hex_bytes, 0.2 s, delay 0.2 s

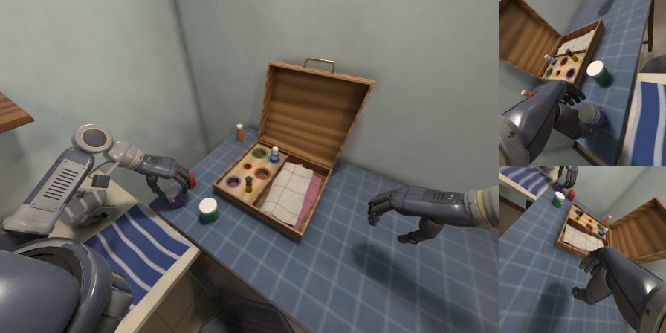R 302 369 169, 0 100 -1, -69 0 72, 41, tips 15 19 124, 21 75 125, 4 75 125, -13 75 122, -27 78 109. L -245 453 335, 0 100 0, -97 0 -22, 58, tips 15 -10 125, 21 -83 126, 4 -84 125, -13 -84 121, -27 -86 110. Base. Head 11 46. Camera 532, 0 72 70, 100 0 0

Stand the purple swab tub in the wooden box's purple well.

80080080080080080091D8008008008008008008008008008008008008008008007FC7FF83B800800800651800800800800800800800800800800800800800800800800800800800800
